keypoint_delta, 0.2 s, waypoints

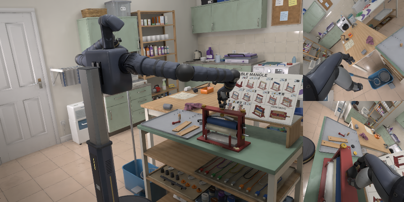R 399 454 1447, 0 100 -2, -19 2 98, 19, tips 14 23 124, 16 70 125, 7 44 73, -10 40 65, -22 39 58. L -242 189 2082, 0 100 0, -74 0 -67, 75, tips 15 -2 125, 24 -92 125, 6 -92 126, -10 -40 66, -21 -40 59. Base. Camera 701, -2 26 97, 100 8 0

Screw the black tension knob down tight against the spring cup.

R499499499481500520520499485t503518496i502481495m500500496r500500496l501501496 L499500502505501501498500495t500500500i500500500m500500500r500501501l500500499 B500500500
